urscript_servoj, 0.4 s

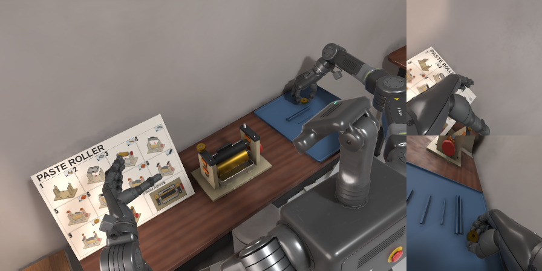R joints 93 48 -91 41 127 -77 -77, 604 -413 20, 0 0 -100, 44 90 0, 22, tips 15 28 124, 21 66 125, 4 64 125, -13 60 122, -27 62 109. L joints 37 37 54 129 86 -92 86, 355 365 361, 47 -88 6, -88 -47 -3, 96, tips 15 12 123, 21 -106 124, 4 -106 125, -13 -107 122, -28 -104 102. Torso joints 226. Base. Camera -253 456 1002, 66 -30 -69, -51 -85 -11
servoj([1.6317, 0.8393, -1.5797, 0.7073, 2.2107, -1.3377, -1.3363]) # right
rq_move(198) # right
set_thumb([0.015, 0.028, 0.124]) # right
set_index([0.021, 0.066, 0.125]) # right
set_middle([0.004, 0.064, 0.125]) # right
set_ring([-0.013, 0.060, 0.122]) # right
set_little([-0.027, 0.062, 0.109]) # right
servoj([0.6513, 0.6511, 0.9354, 2.2510, 1.5091, -1.6080, 1.5075]) # left
rq_move(0) # left
set_thumb([0.015, 0.012, 0.123]) # left
set_index([0.021, -0.106, 0.124]) # left
set_middle([0.004, -0.106, 0.125]) # left
set_ring([-0.013, -0.107, 0.122]) # left
set_little([-0.028, -0.104, 0.102]) # left
set_torso([0.226])
set_base([0.000, 0.000, 0.0000])

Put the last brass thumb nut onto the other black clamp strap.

servoj([1.6549, 0.8413, -1.5755, 0.7228, 2.2003, -1.3619, -1.3240]) # right
rq_move(236) # right
set_thumb([0.016, 0.039, 0.122]) # right
set_index([0.021, 0.059, 0.123]) # right
set_middle([0.004, 0.060, 0.124]) # right
servoj([0.6512, 0.6514, 0.9370, 2.2513, 1.5102, -1.6086, 1.5078]) # left
set_base([0.000, 0.000, 0.0002])
